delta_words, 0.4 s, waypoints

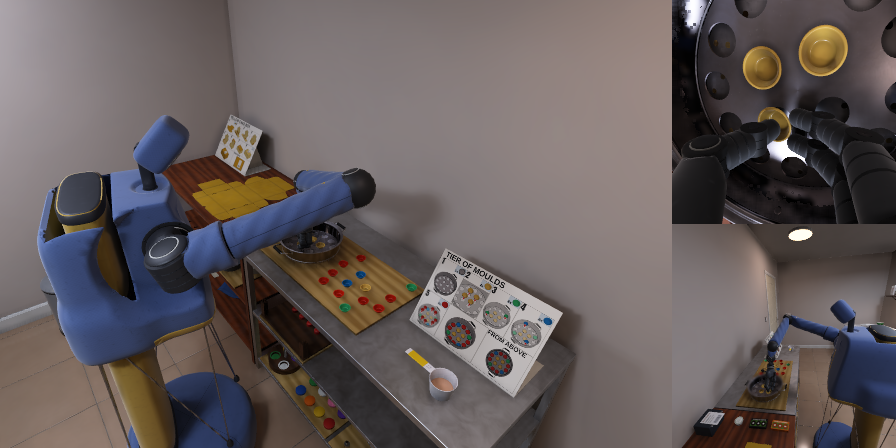R -129 1045 1543, -9 97 22, 36 24 -90, 8, tips 0 -16 177, 15 15 178, -15 14 179. Base. Camera 1093, 1 52 85, 100 -2 0

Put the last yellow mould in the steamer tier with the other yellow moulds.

R up 6 open 3t500499500i500501500m500502500 B500500500
